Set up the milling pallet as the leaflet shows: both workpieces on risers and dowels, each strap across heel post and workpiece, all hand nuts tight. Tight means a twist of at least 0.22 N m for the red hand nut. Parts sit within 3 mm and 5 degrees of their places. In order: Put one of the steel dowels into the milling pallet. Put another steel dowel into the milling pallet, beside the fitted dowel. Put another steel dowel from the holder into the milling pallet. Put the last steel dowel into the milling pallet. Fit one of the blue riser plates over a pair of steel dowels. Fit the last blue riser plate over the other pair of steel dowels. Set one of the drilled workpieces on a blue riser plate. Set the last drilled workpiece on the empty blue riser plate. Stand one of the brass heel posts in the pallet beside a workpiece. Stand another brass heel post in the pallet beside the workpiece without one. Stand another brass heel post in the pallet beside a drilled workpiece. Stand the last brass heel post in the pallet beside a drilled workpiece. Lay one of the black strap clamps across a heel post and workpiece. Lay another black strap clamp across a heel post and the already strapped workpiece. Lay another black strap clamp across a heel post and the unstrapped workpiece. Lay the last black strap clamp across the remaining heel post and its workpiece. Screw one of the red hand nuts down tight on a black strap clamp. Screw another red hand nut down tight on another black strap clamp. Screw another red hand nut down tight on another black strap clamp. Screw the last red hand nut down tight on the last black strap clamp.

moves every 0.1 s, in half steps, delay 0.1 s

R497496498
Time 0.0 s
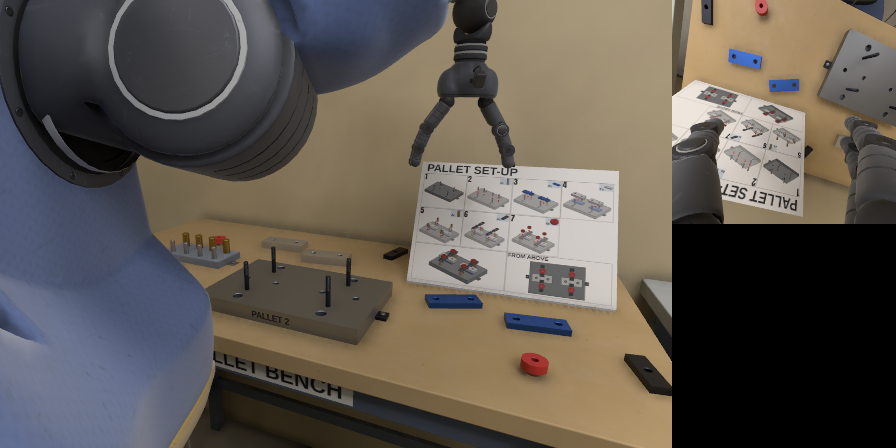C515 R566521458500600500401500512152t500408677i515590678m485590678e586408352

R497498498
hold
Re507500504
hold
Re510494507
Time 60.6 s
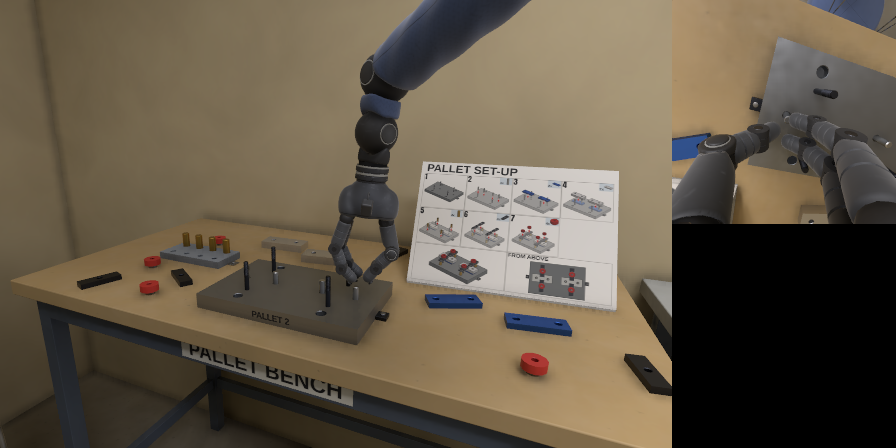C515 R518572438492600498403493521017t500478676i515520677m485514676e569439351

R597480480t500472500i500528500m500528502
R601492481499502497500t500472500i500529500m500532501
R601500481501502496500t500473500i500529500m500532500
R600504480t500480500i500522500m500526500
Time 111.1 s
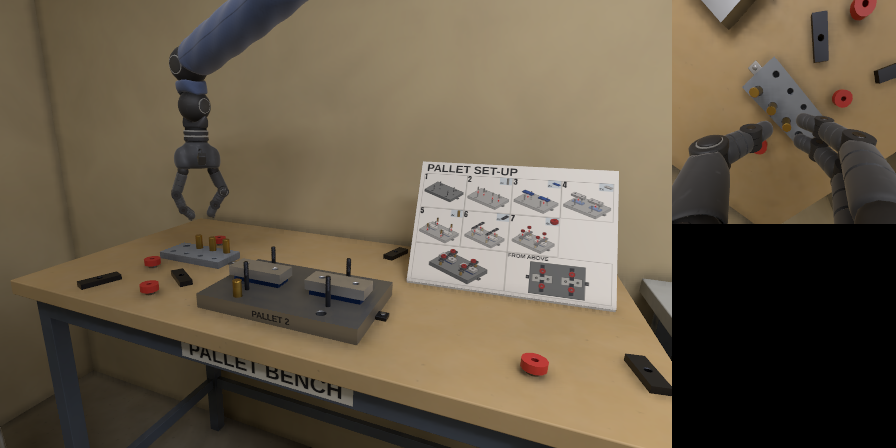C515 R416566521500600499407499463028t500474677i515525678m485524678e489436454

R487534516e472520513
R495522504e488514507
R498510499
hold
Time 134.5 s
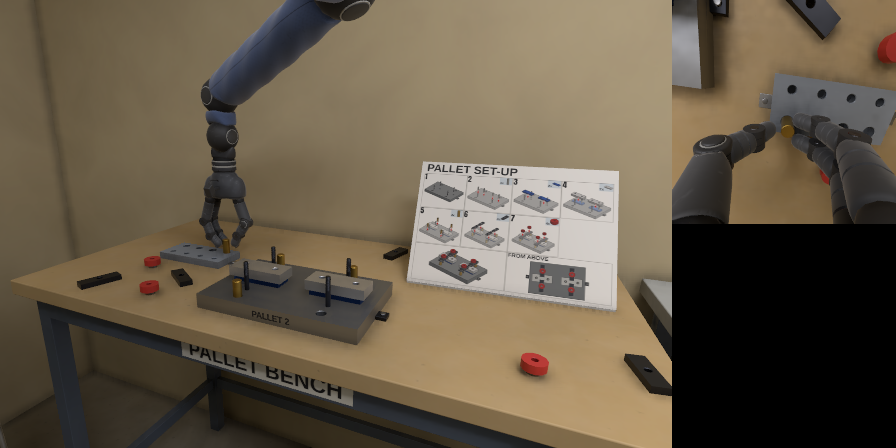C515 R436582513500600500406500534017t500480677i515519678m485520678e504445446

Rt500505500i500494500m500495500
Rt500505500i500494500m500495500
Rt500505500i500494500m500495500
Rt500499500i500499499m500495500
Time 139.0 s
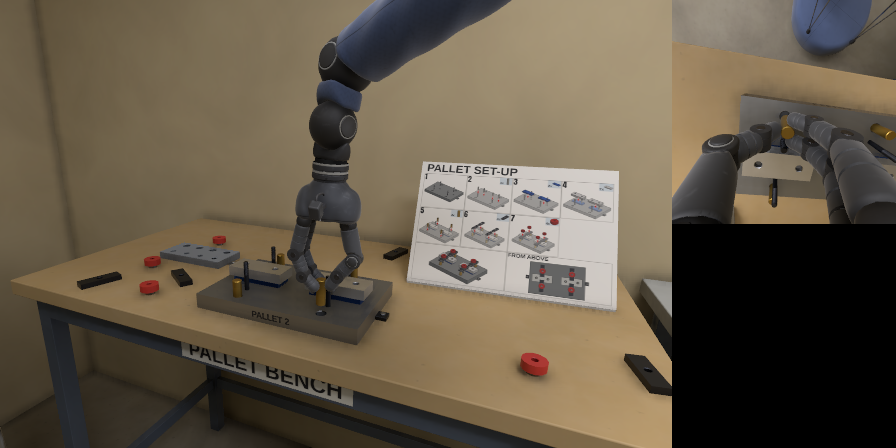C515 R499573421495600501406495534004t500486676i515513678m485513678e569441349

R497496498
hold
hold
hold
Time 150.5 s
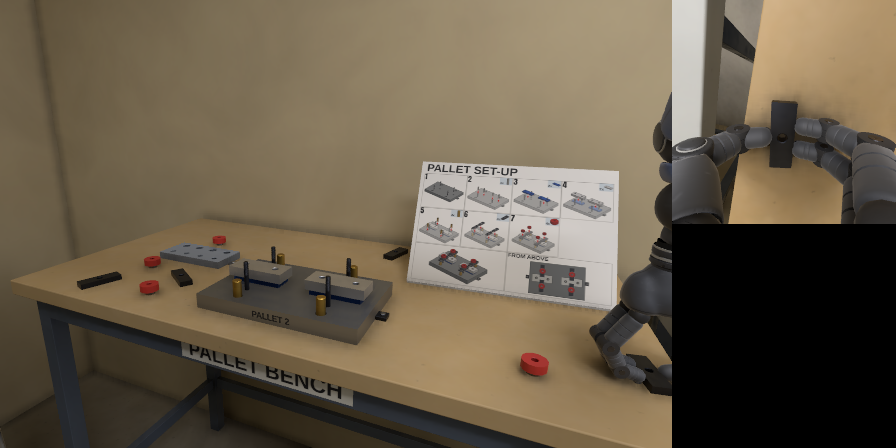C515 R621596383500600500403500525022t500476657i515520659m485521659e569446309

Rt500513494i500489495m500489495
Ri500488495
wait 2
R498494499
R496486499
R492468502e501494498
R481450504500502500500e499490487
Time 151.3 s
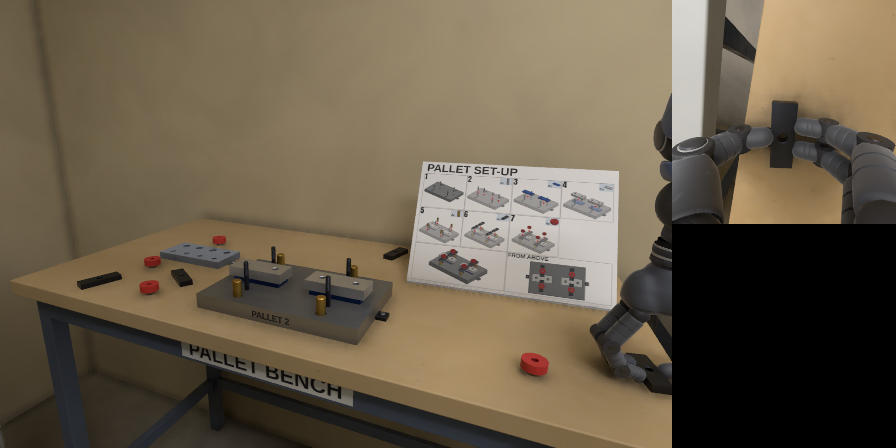C515 R620592384500600500403500525022t500476657i515520659m485521659e569446307

R457440510
R432440520500502500500
R415448530500504500500
R406460533
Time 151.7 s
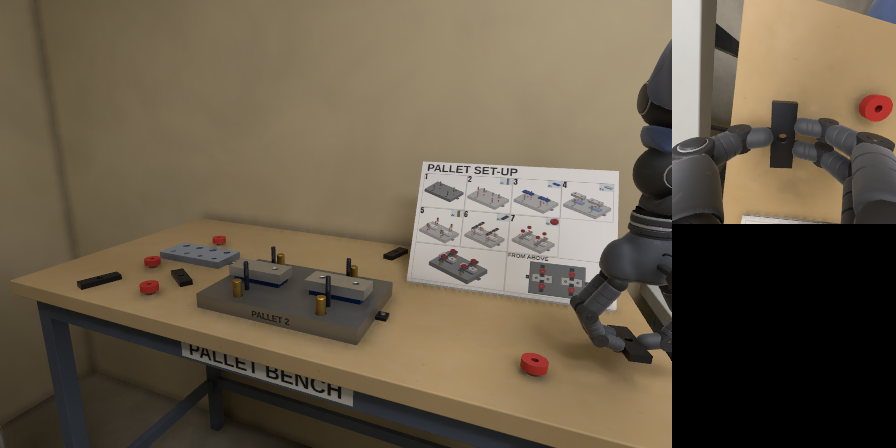C515 R609582388500600501404500527022t500476657i515520659m485520659e568444300

R399470536499504502500
R397478535499504502500
R399480533499504502500
R397480535500504500500e503506521
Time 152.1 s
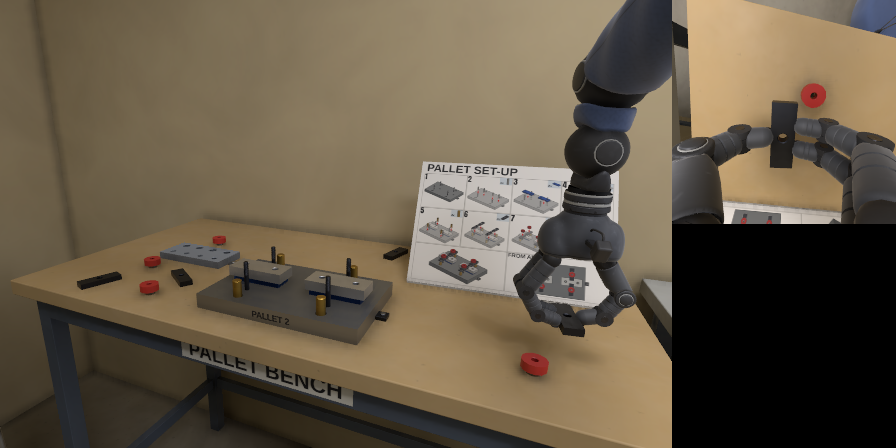C515 R588578396501600500404500530022t500476657i515520659m485520659e568444300

R397480535500504500500e505504525
R397480535499504502500e505502532
R397482535501504503500e506500538
R399482536501504503500e505500539
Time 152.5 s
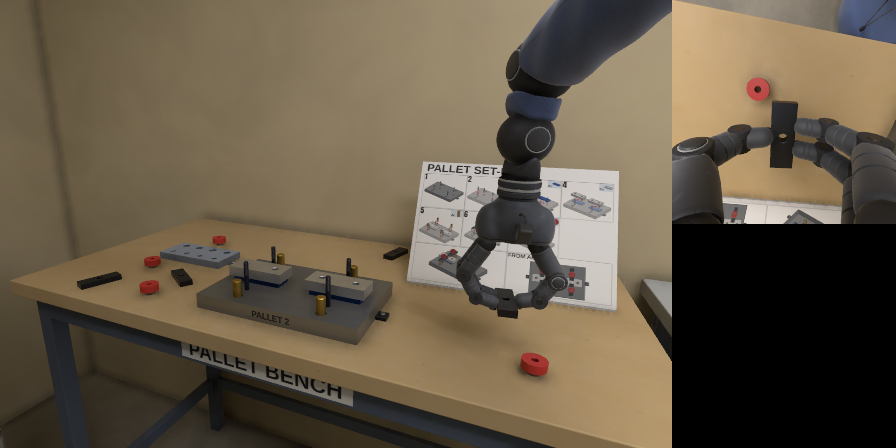C515 R566574404501600500406501533022t500476657i515520659m485520659e569444306

R397482532499504502500
R397482532500504500500
R397482535500504500500
R397482535499504502500
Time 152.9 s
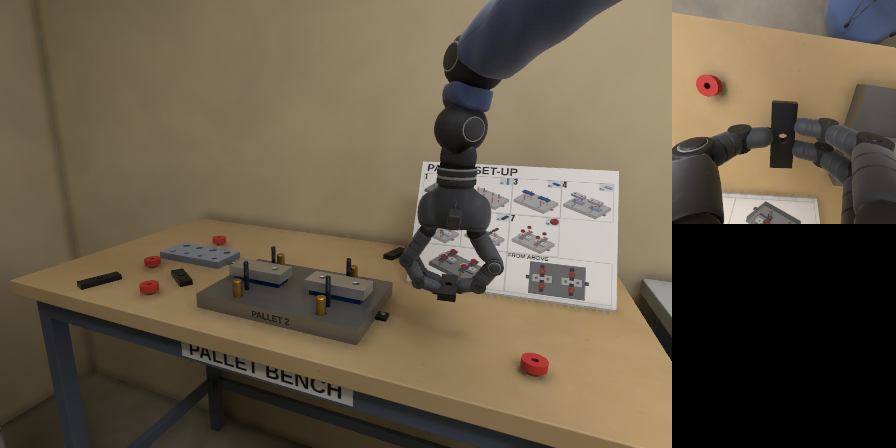C515 R542571413501600500407501536022t500476657i515520659m485520659e570444316

R397480535
R397480535501504503500
R397482535
R399482533500504500500e498494583
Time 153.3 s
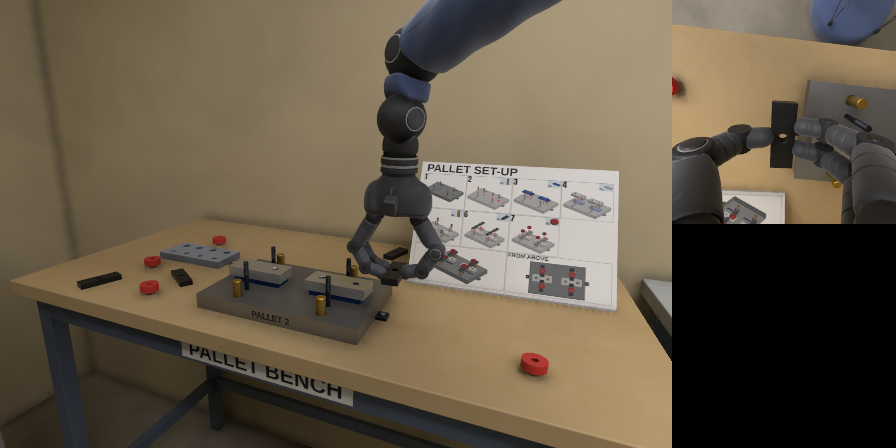C515 R521568421500600500408500539022t500476657i515520659m485520659e570443332

R401484533500504500500e495490588
R409490533500504500500
R424502524
R443512517499502502500
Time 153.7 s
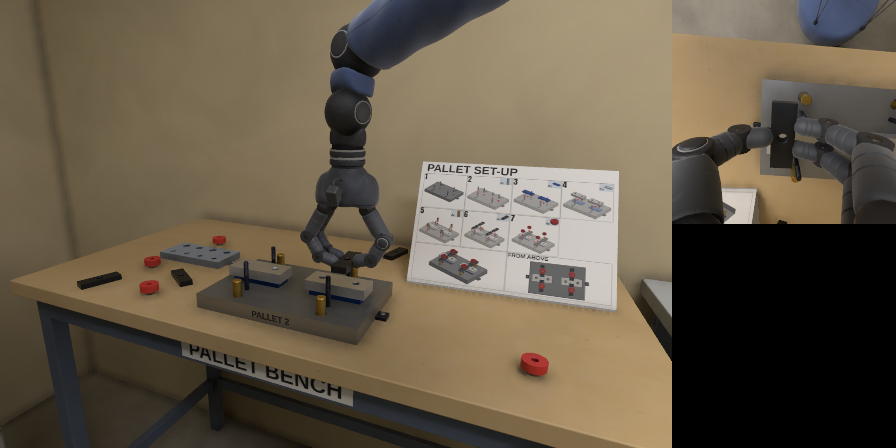C515 R504568427501600500409501541022t500476657i515520659m485520659e568442351

R466516508501502503500
R483514503
R496506499
hold
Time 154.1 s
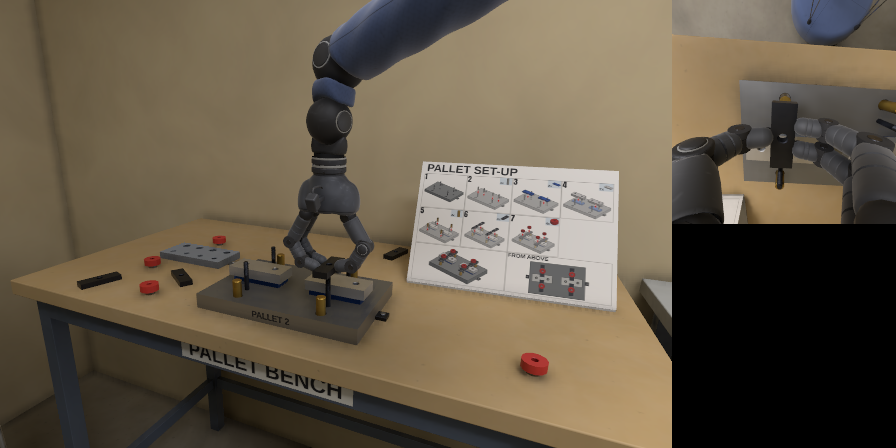C515 R501571428500600500409500542022t500476657i515520659m485520659e567444356

hold
R497496498
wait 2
R499496497
hold
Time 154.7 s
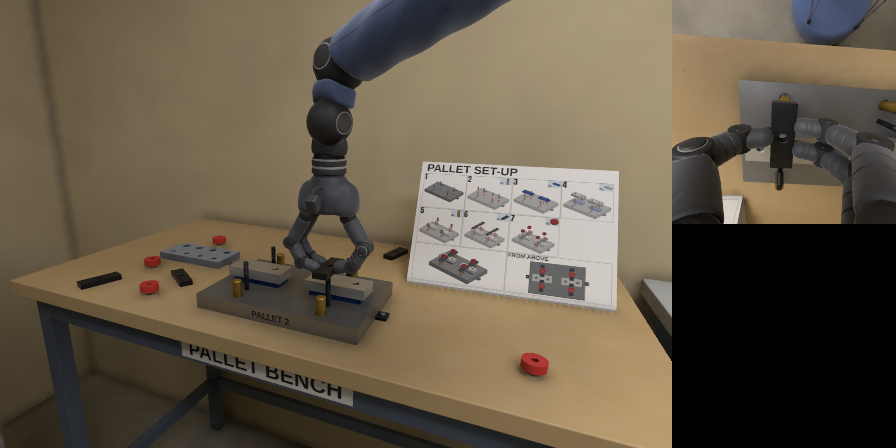C515 R501571428500600500409500542022t500476657i515520659m485520659e568444356

hold
hold
R497500498
R495504497500502500500
R492506497
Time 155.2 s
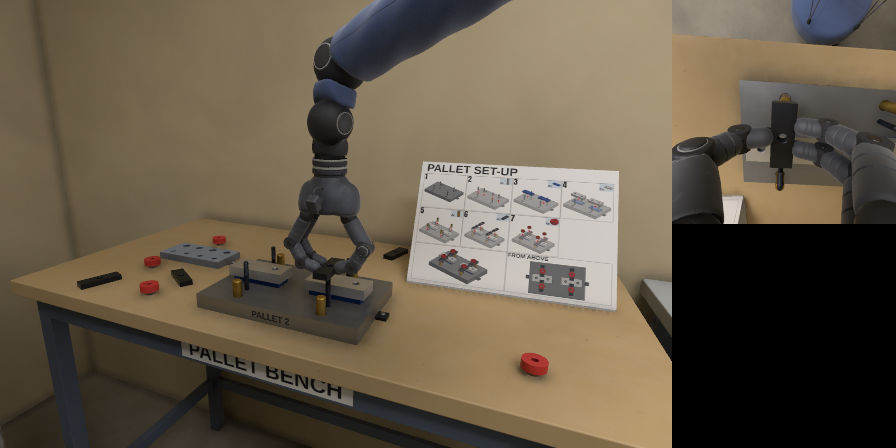C515 R501572428500600500409500542022t500476657i515520659m485520659e568444356

R494506498
R497506498
R497506498
R497506498
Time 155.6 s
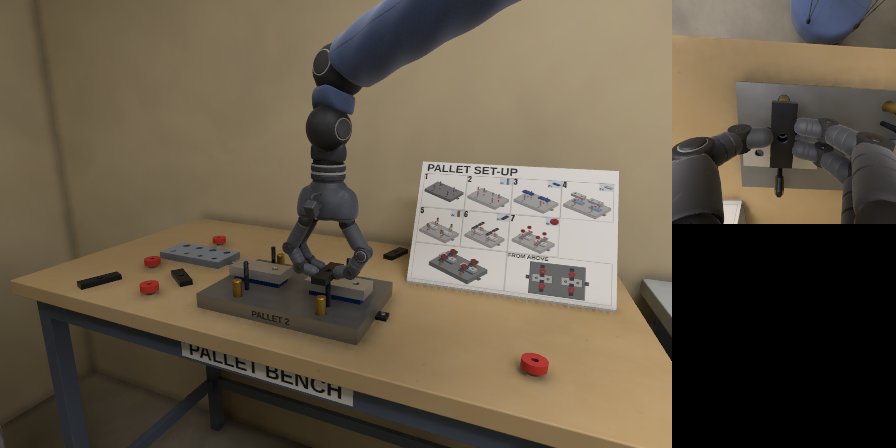C515 R500574428500600500409500542022t500476657i515520659m485520659e567445357

R497508498
R497508498
R497508498
R498506499
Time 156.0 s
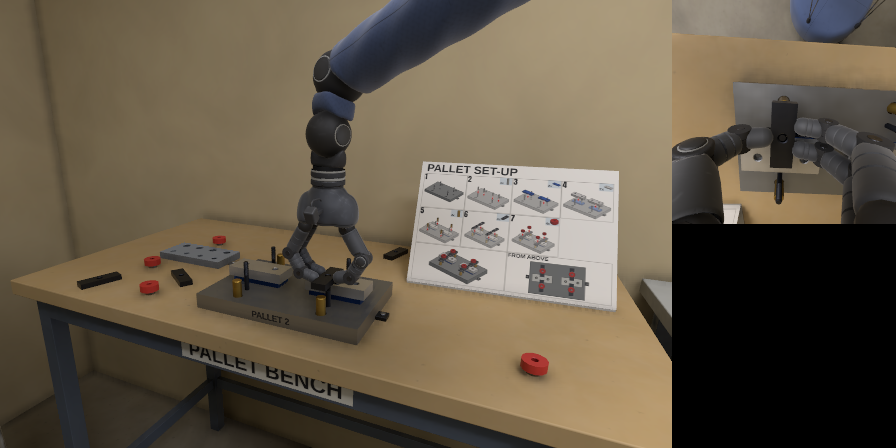C515 R500577428500600500409500542022t500476657i515520659m485520659e567446358

R498506499
R498508499e498500503
R497508498e498500503
R497506501e498500503
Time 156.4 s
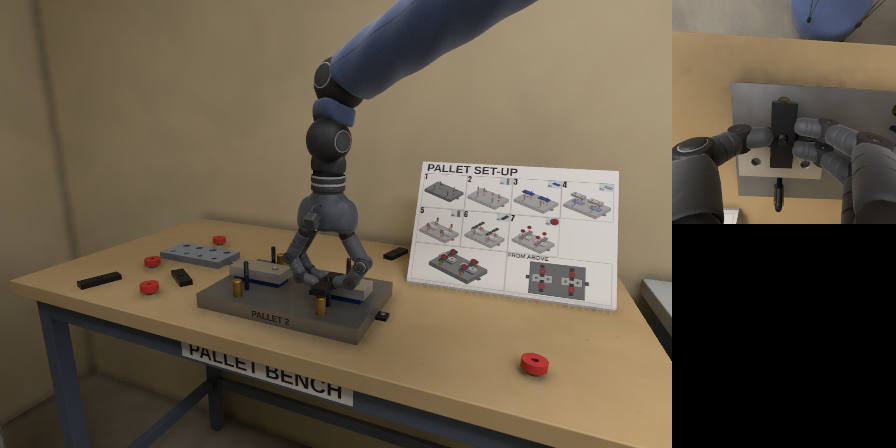C515 R500579428500600500409500542022t500476657i515520659m485520659e567446359

R497506498e501500498
R498506499e499506497
hold
R498496499
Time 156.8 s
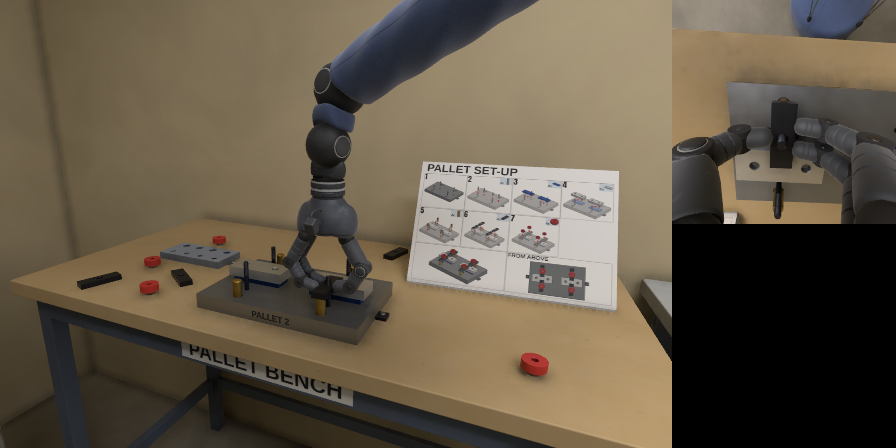C515 R500580428500600500409500542022t500476657i515520659m485520659e567446359

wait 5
Ri500489495m500490496
R497500498t500506497i500495498m500495498
Rt500499500i500499500m500499500
R497498498t500498500i500501500m500501500
R498496496t500498500i500503500m500503500
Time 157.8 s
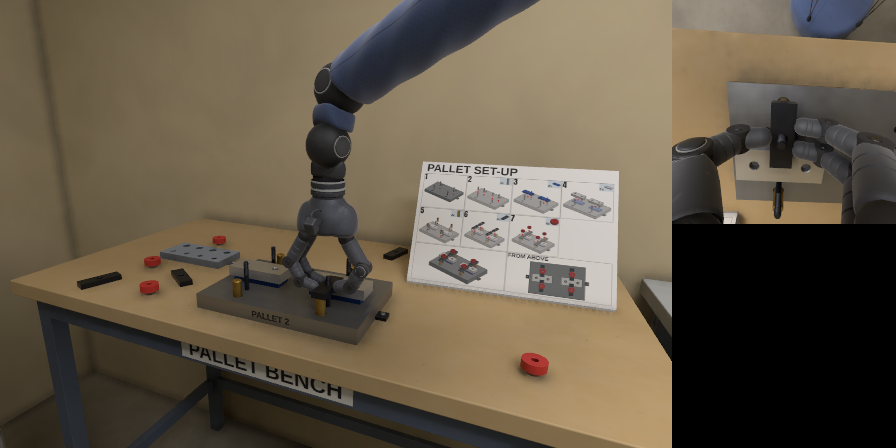C515 R500580428500600500409500542025t500473658i515521659m485521659e567446359

R499486497t500497500i500504500m500504500
R498472499t500495500i500507500m500507500
R495456511t500497500
R493446529498502499500t500499501i500504501
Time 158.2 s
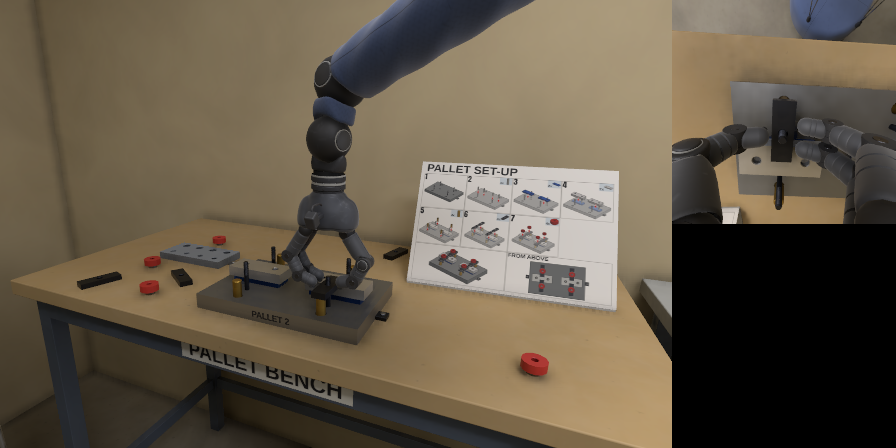C515 R500574430500600500410500543036t500469658i515528659m485528659e567445358

R489452560498504499500t500500501m500502501
R487468585498506499500e482486570
R487486599500506500500e475486584
R489494603500506500500e471492584
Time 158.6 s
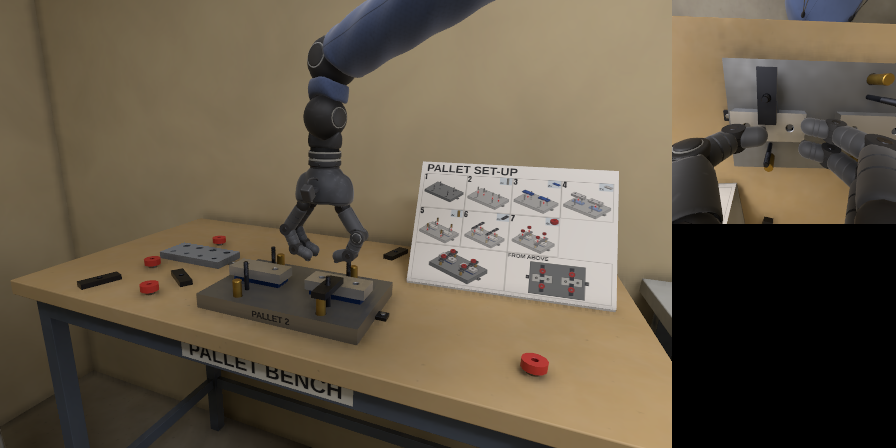C515 R498569446500600500411500546037t500469658i515529660m485529660e563441372

R493502601501508498500
R497504599501508498500
R504508599501508498500
R511510599503508499500e469506566
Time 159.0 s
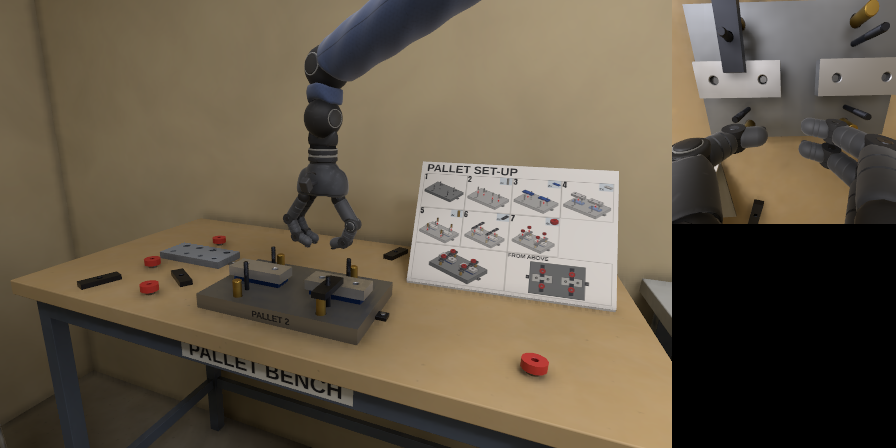C515 R499571470500600499414501551037t500469658i515529660m485529660e556442388

R522512596503508499500e468504563
R531510595503506499500
R541510590502506501500
R553512583501508498500
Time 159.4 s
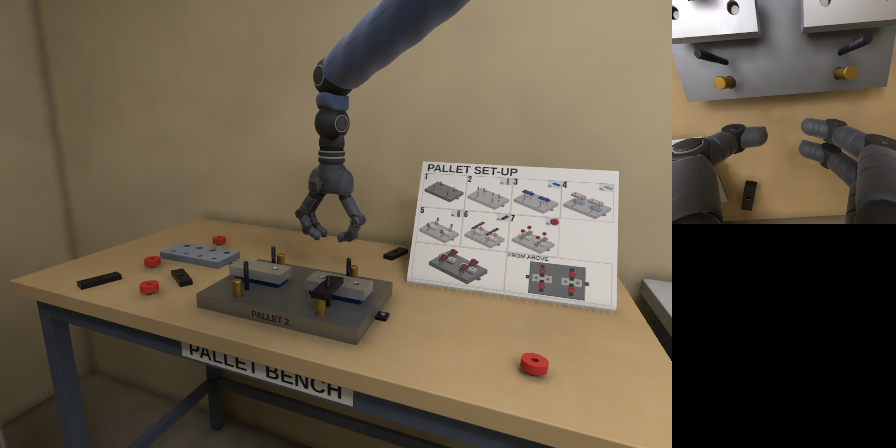C515 R505574488500600499416500555037t500469658i515529660m485529660e550443401

R562510577501508498500
R568510571503508499500e476508537
R576510563503508499500
R581508559504506498500
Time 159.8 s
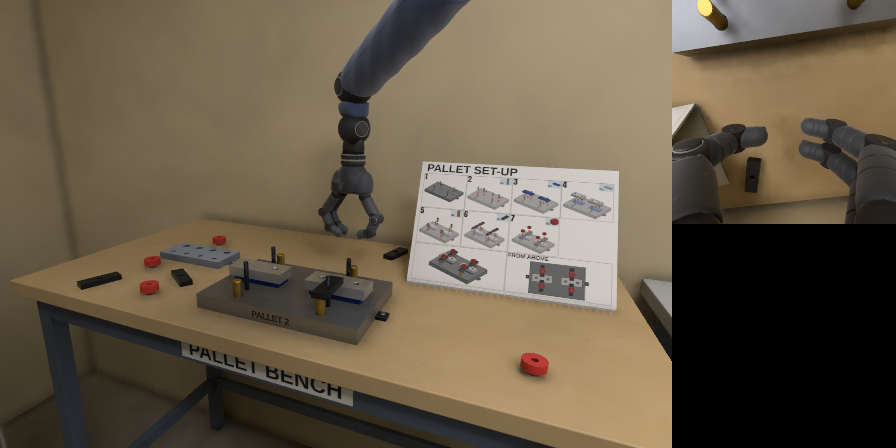C515 R520577504499600499420500560037t500469658i515529660m485529660e544445409

R584508554502506497500
R587512550501508498500
R584518546501508498500
R579524540501508498500e458526544
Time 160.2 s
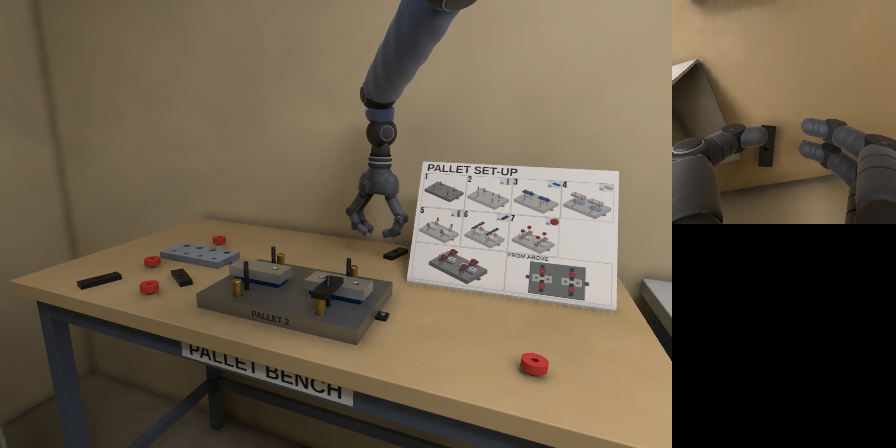C515 R541581516499600499423500564037t500469658i515529660m485529660e539449416

R562528529502506497500
R544530520502504497500
R524528507502504497500
R511518502
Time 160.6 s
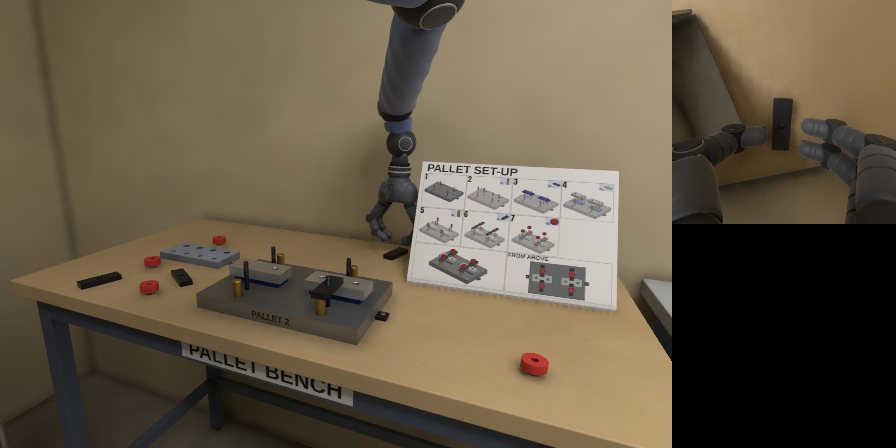C515 R549586520500600499426500567037t500469658i515529660m485529660e533453422

R502508497501502498500
R498502496
hold
hold
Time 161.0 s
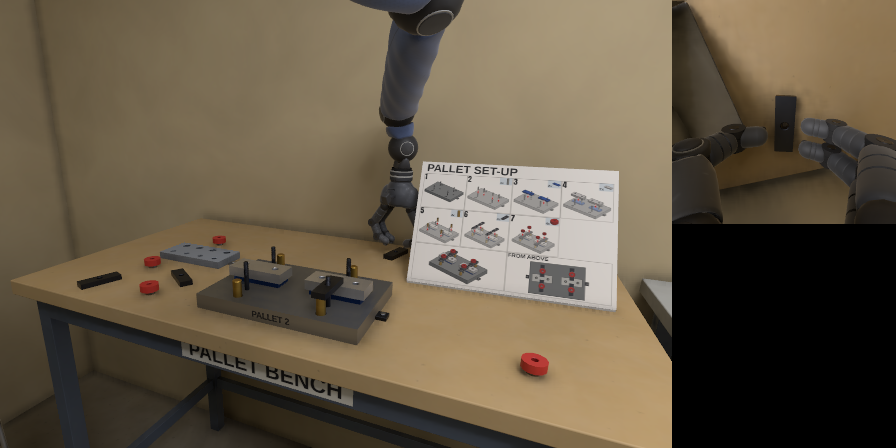C515 R550588520500600500426501567037t500469658i515529660m485529660e533454422

R497508498500498500500
R495520497500496500500
R495528497
R497526498t500505500i500496500m500496500
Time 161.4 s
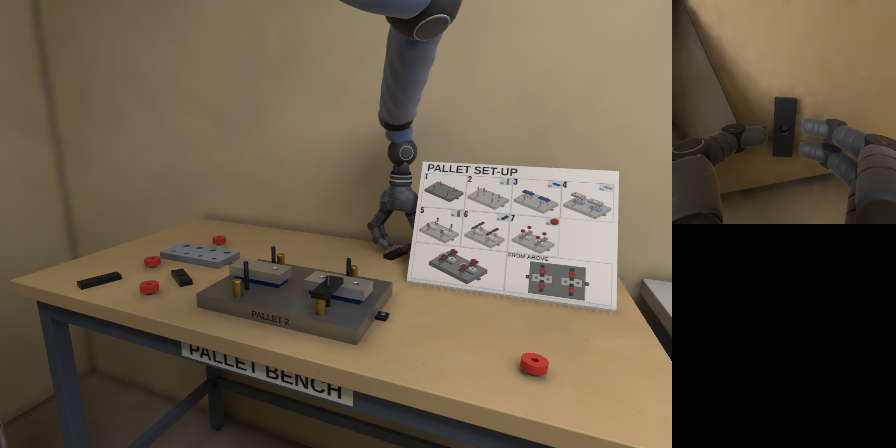C515 R549593520500600499425501566037t500469658i515529660m485529660e531457423

R497518498t500506500i500490500m500489500
R498508496i500495500
Rt500503500i500495500m500495500
R498498496t500500499i500498499m500499499
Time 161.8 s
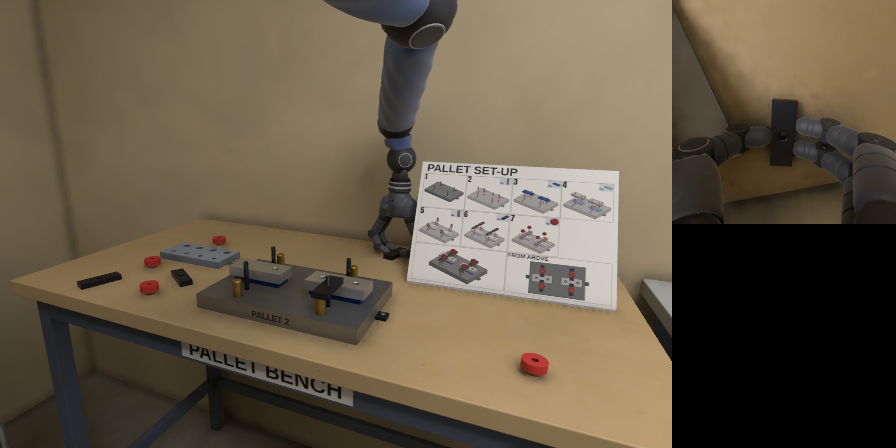C515 R549595520500600500425501566025t500474659i515522660m485521660e531459423

Rt500505497i500494497m500495497
Rt500511494i500490495m500491495
Rt500512494i500489495m500490495
Rt500513494i500488495m500488495
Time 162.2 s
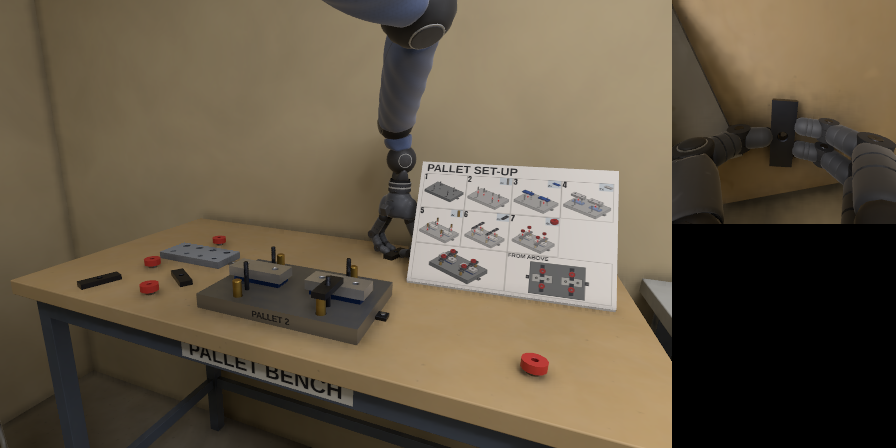C515 R549595520500600500425501566022t500475657i515520659m485520659e530459424

Rm500488496
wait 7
R499492497
R496486495
R484474487500498500500
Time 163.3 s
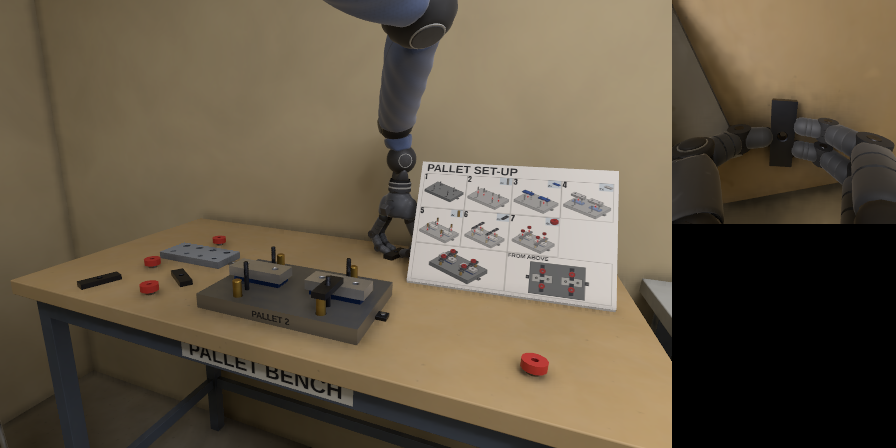C515 R549595520500600500425501566022t500475658i515520659m485520660e531459423

R469464477500496500500
R449456461500494500500
R433458446500494500500e537470462
R426460439500492500500
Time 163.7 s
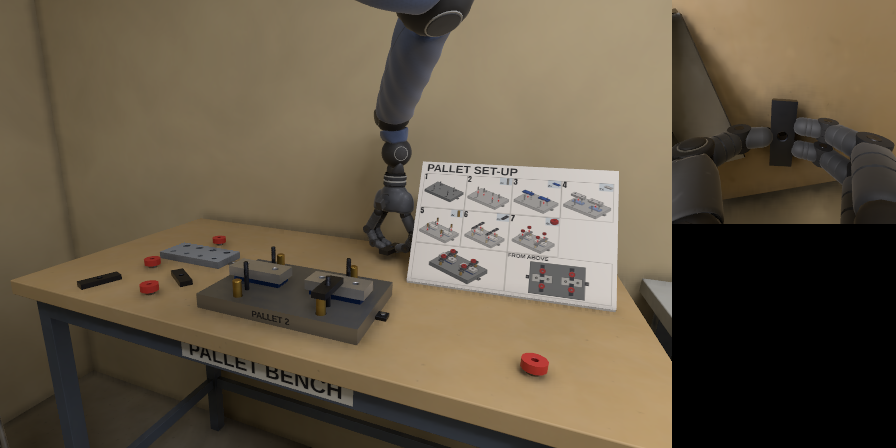C515 R542589514501600500423501564022t500475658i515520659m485520660e539452415

R426464434500490500500
R428464431499490502500
R433464427499490502500
R442462421499490502500e532484452
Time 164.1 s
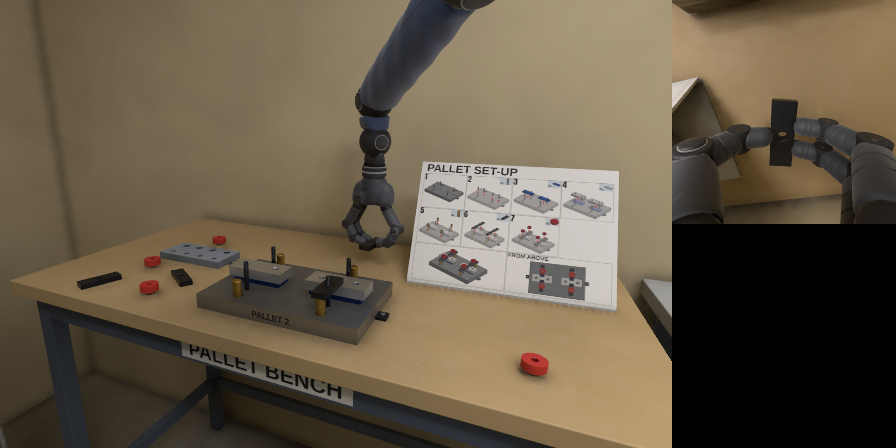C515 R525581499501600501418501558022t500475658i515520659m485520660e548447403

R448462415499490502500e531482453
R456464411499490502500e532484449
R464466406497490501500e532490442
R473466403496490502500e532492437
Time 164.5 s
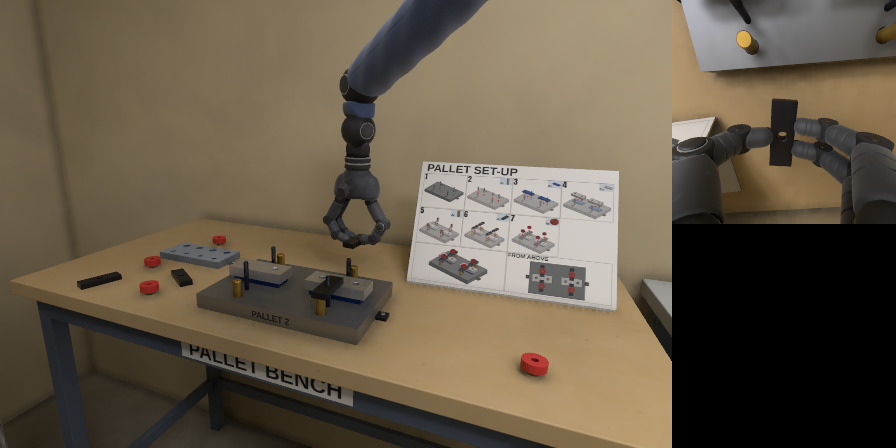C515 R516574481501600501414501552022t500475658i515520659m485520660e555443390

R480464403499490502500e534490431
R485468404499490502500e531488427
R489476404497490501500
R491488420497492501500
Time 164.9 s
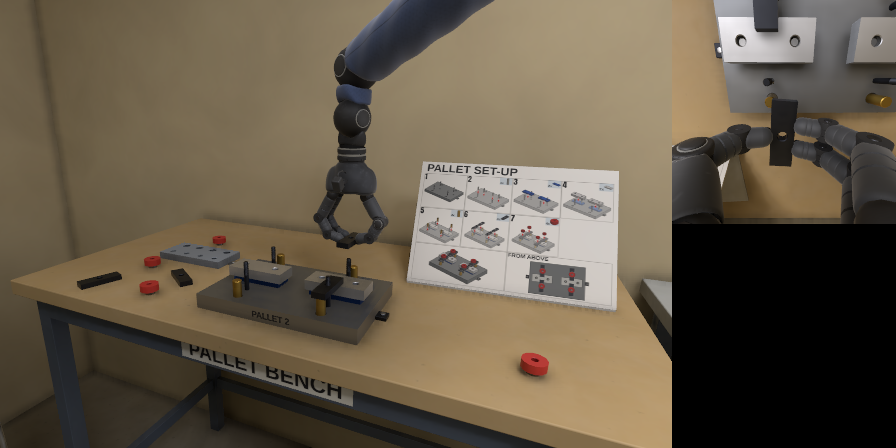C515 R512568461501600501411500545022t500475658i515520659m485520660e562440375

R495502439499494502500
R495512463499496502500
R497514483
R496506495497498501500
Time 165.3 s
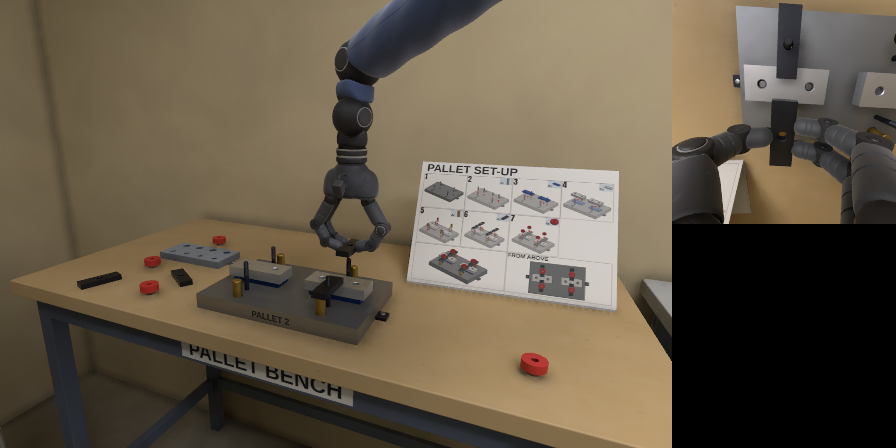C515 R512570452500600501409500542022t500475658i515520659m485520660e564442368

R498500496
hold
hold
hold
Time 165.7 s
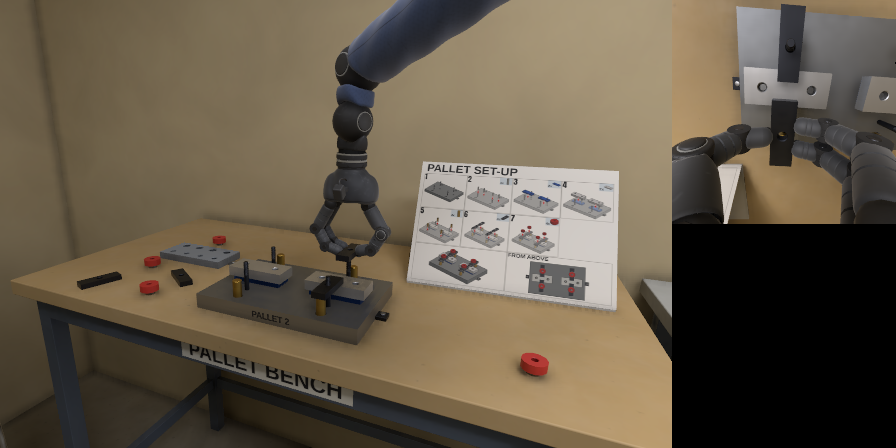C515 R512571452500600500409500542022t500475658i515520659m485520660e564442368

R497500501501500498500
R494504501
R494506501503500499500
R497506501
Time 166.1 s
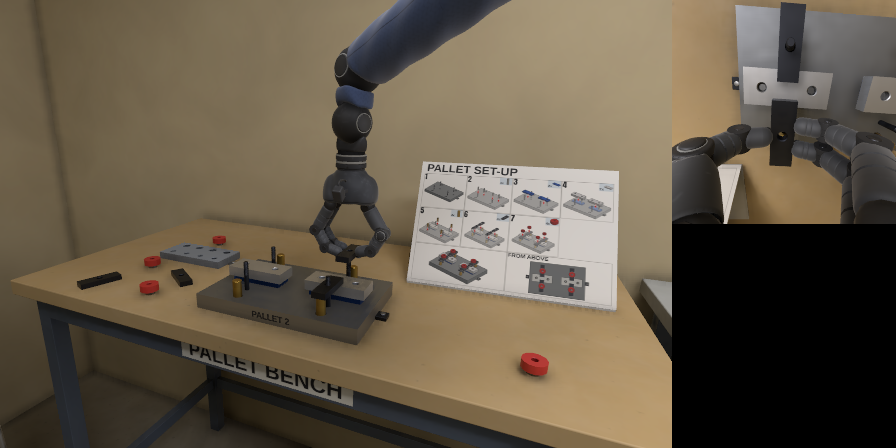C515 R511572452500600500409500542022t500475658i515520659m485520660e564443369

R498506499
R497508498t500513494i500489496m500488494
R497508498
R497508498
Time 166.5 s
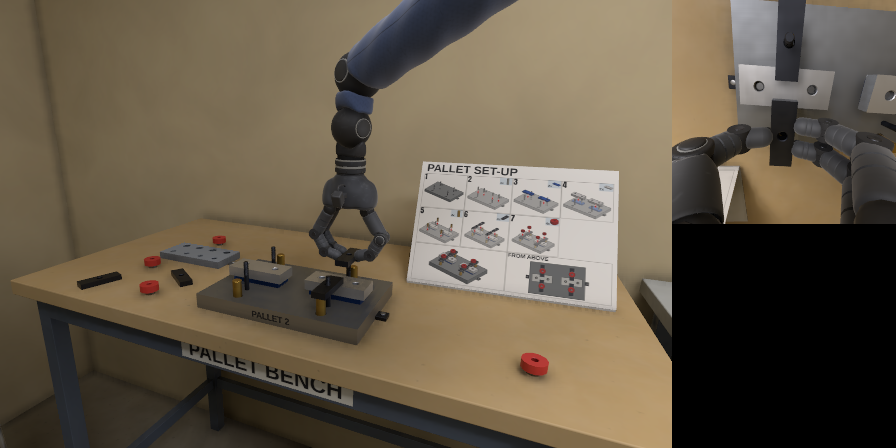C515 R511575452500600501409500542022t500475658i515520660m485520660e564444369

R497506498
R497506498
R497506498
R497508498
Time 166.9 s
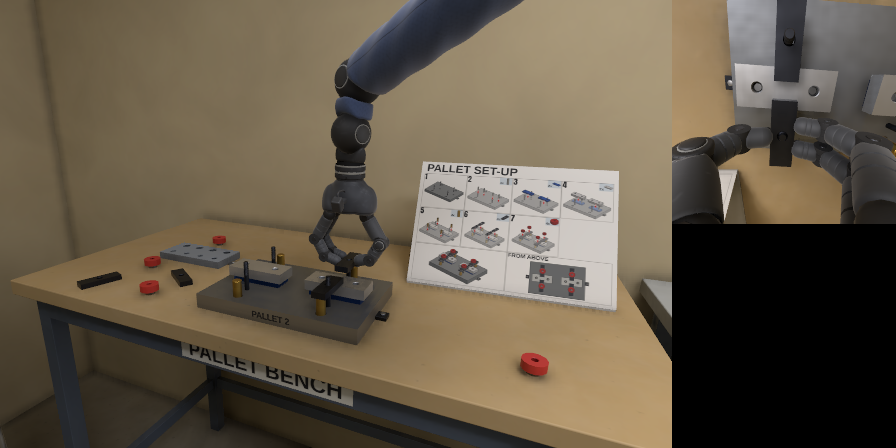C515 R511577452500600501409500542022t500475658i515520660m485520660e564445370

R497508498
R498508499
R498506499e497498508
R497506498
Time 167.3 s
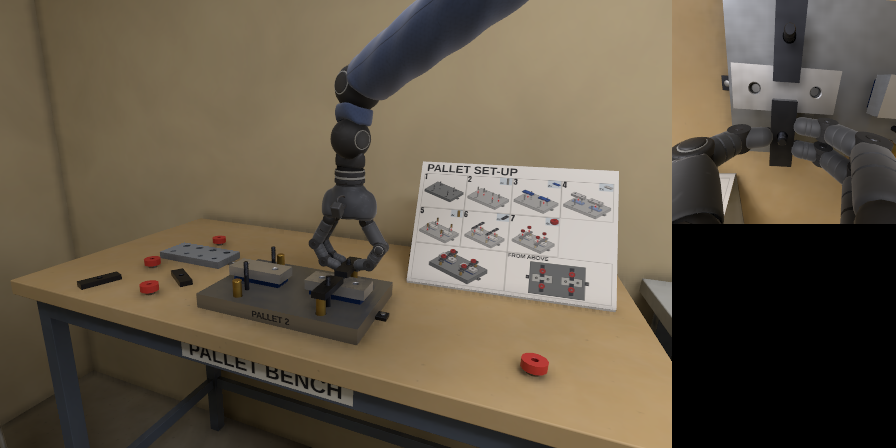C515 R511580452500600501409500542022t500475658i515520660m485520660e563445371

R497504498
hold
hold
R499496497
hold
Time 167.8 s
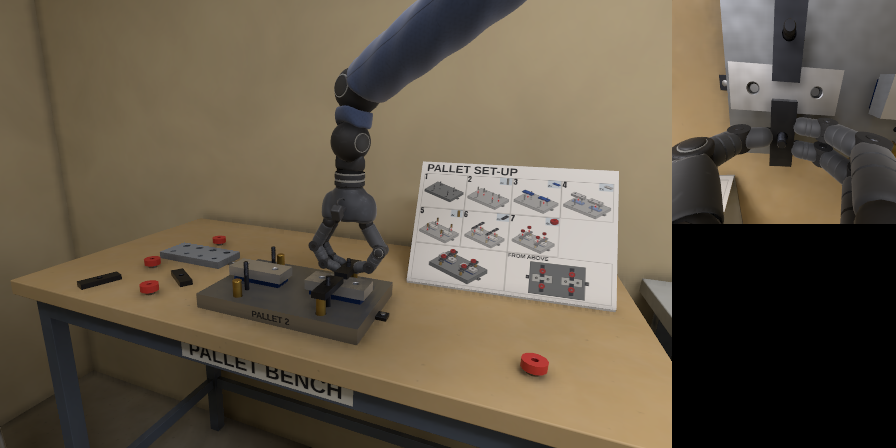C515 R511580452500600501409500542022t500475658i515520660m485520660e563445371

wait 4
R498500496t500508497i500493497m500493497
Rt500501500i500499500m500499500
Rt500499500i500501500m500501500
R497496498t500498500i500502500m500502500
R497486498t500497500i500503500m500503500
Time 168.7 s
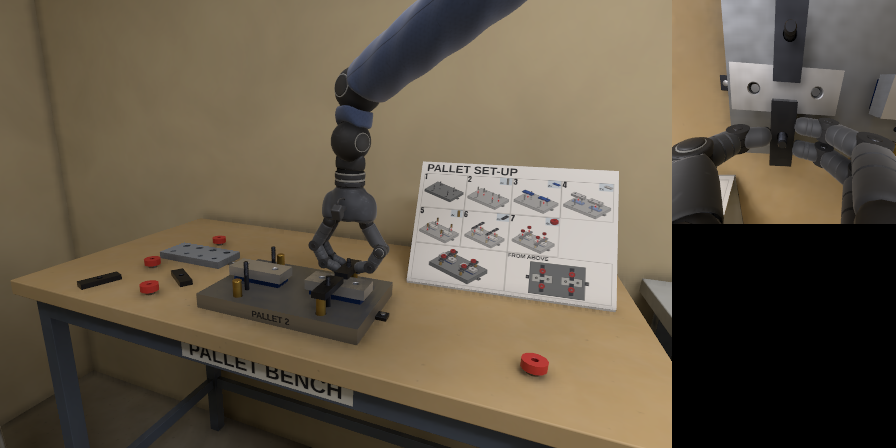C515 R511580452500600501409500542026t500473658i515522660m485521660e563445371

R497472498t500494501i500508500m500507500
R491452499t500495500m500507500
R477436502500502500500t500498500i500505500
R448436506498504499500
